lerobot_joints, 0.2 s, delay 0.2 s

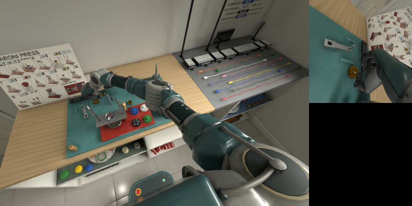R joints 65 -1 -76 43 78 -42 -38, 670 165 41, 17 -1 -99, 34 94 5, 12, tips 17 28 106, 18 66 108, 6 43 74, -10 40 66, -21 39 60. Torso joints 730. Base. Camera 122 -26 639, 53 -20 -83, -36 -93 0
{"j1.pos": 64.9, "j2.pos": -1.3, "j3.pos": -75.6, "j4.pos": 42.6, "j5.pos": 77.8, "j6.pos": -42.4, "j7.pos": -38.2, "grip.pos": 12, "thumb_x.pos": 16.9, "thumb_y.pos": 28.1, "thumb_z.pos": 106.0, "index_x.pos": 17.5, "index_y.pos": 65.8, "index_z.pos": 107.7, "middle_x.pos": 6.1, "middle_y.pos": 43.5, "middle_z.pos": 74.3, "ring_x.pos": -9.9, "ring_y.pos": 40.0, "ring_z.pos": 66.5, "little_x.pos": -21.3, "little_y.pos": 39.0, "little_z.pos": 60.1, "t1.pos": 729.5, "forward.pos": 0.0, "left.pos": 0.0, "turn_left.pos": 0.0}

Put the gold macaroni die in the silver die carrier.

{"j1.pos": 64.5, "j2.pos": -1.2, "j3.pos": -75.6, "j4.pos": 42.6, "j5.pos": 77.7, "j6.pos": -42.1, "j7.pos": -38.4, "grip.pos": 12, "thumb_x.pos": 17.1, "thumb_y.pos": 27.5, "thumb_z.pos": 105.7, "index_x.pos": 17.2, "index_y.pos": 66.1, "index_z.pos": 107.8, "middle_x.pos": 6.1, "middle_y.pos": 43.5, "middle_z.pos": 74.4, "ring_x.pos": -10.0, "ring_y.pos": 40.0, "ring_z.pos": 66.6, "little_x.pos": -21.3, "little_y.pos": 38.7, "little_z.pos": 59.3, "t1.pos": 729.5, "forward.pos": 0.0, "left.pos": 0.0, "turn_left.pos": 0.0}
